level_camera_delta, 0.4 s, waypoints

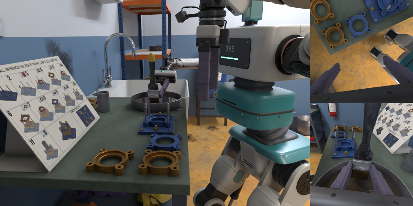R -9 259 1072, -33 44 -84, -93 1 37, 50. L 143 145 636, 0 100 0, 39 1 92, 128. Base. Camera 331, -1 27 96, 100 2 0

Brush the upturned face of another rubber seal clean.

R442501523501500501490 L500500500 B500500500
